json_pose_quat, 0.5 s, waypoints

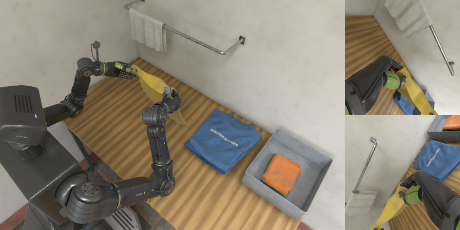R 564 -92 1211, 55 81 -19, 68 -57 -46, 0, tips 14 43 122, 21 56 125, 4 56 124, -13 52 122, -28 54 109. L 565 124 1204, 54 -82 -21, -68 -57 47, 0, tips 15 -44 121, 21 -58 125, 4 -58 124, -12 -54 122, -28 -56 110. Base. Camera 22 -596 1924, 48 43 -76, 66 -75 0
{"right": {"position": [0.564, -0.092, 1.211], "rotation": [0.425, -0.748, -0.185, -0.475], "gripper": 0.000, "thumb": [0.014, 0.043, 0.122], "index": [0.021, 0.056, 0.125], "middle": [0.004, 0.056, 0.124], "ring": [-0.013, 0.052, 0.122], "little": [-0.028, 0.054, 0.109]}, "left": {"position": [0.565, 0.124, 1.204], "rotation": [0.427, 0.755, -0.186, 0.462], "gripper": 0.000, "thumb": [0.015, -0.044, 0.121], "index": [0.021, -0.058, 0.125], "middle": [0.004, -0.058, 0.124], "ring": [-0.012, -0.054, 0.122], "little": [-0.028, -0.056, 0.110]}, "base": [0.000, 0.000, 0.000]}

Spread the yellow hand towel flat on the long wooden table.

{"right": {"position": [0.567, -0.092, 1.209], "rotation": [0.426, -0.748, -0.185, -0.474], "thumb": [0.017, 0.056, 0.117], "index": [0.020, 0.046, 0.121], "middle": [0.004, 0.051, 0.122]}, "left": {"position": [0.568, 0.124, 1.203], "rotation": [0.427, 0.755, -0.186, 0.461], "thumb": [0.017, -0.056, 0.117], "index": [0.021, -0.048, 0.121], "middle": [0.004, -0.056, 0.123], "ring": [-0.012, -0.055, 0.122]}}
